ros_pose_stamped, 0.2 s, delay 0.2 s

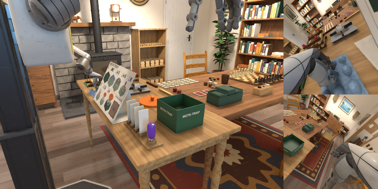R 405 -497 489, 0 0 -100, 100 0 0, 104, tips 9 -10 133, 25 112 135, 7 113 135, -11 113 131. L 343 551 39, 0 0 -100, -97 -25 0, 17, tips 15 -31 134, 26 -63 136, 7 -66 135, -11 -43 71. Base. Camera 53 -857 487, 40 85 -34, 90 -43 -2
right_pose: {position: {x: 0.4051, y: -0.4967, z: 0.4892}, orientation: {x: -0.707, y: -0.707, z: 0.001, w: 0.001}}
right_gripper: {position: 0.1037}
right_thumb: {thumb_x: 0.0088, thumb_y: -0.0099, thumb_z: 0.1331}
right_index: {index_x: 0.0249, index_y: 0.1122, index_z: 0.1349}
right_middle: {middle_x: 0.0065, middle_y: 0.1127, middle_z: 0.1353}
right_ring: {ring_x: -0.0114, ring_y: 0.1131, ring_z: 0.1314}
left_pose: {position: {x: 0.3431, y: 0.5506, z: 0.0394}, orientation: {x: 0.791, y: -0.611, z: -0.001, w: 0.001}}
left_gripper: {position: 0.0173}
left_thumb: {thumb_x: 0.0153, thumb_y: -0.0310, thumb_z: 0.1344}
left_index: {index_x: 0.0261, index_y: -0.0627, index_z: 0.1357}
left_middle: {middle_x: 0.0070, middle_y: -0.0665, middle_z: 0.1350}
left_ring: {ring_x: -0.0107, ring_y: -0.0435, ring_z: 0.0714}
base: {forward: 0.0000, left: 0.0000, turn_left: 0.000}

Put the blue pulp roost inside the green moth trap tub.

right_pose: {position: {x: 0.4050, y: -0.4965, z: 0.4892}, orientation: {x: -0.707, y: -0.707, z: 0.000, w: 0.002}}
left_pose: {position: {x: 0.3427, y: 0.5504, z: 0.0415}, orientation: {x: 0.791, y: -0.611, z: -0.001, w: 0.001}}
left_gripper: {position: 0.0006}
left_thumb: {thumb_x: 0.0165, thumb_y: -0.0413, thumb_z: 0.1324}
left_index: {index_x: 0.0245, index_y: -0.0609, index_z: 0.1347}
left_middle: {middle_x: 0.0070, middle_y: -0.0605, middle_z: 0.1340}
left_ring: {ring_x: -0.0107, ring_y: -0.0435, ring_z: 0.0684}
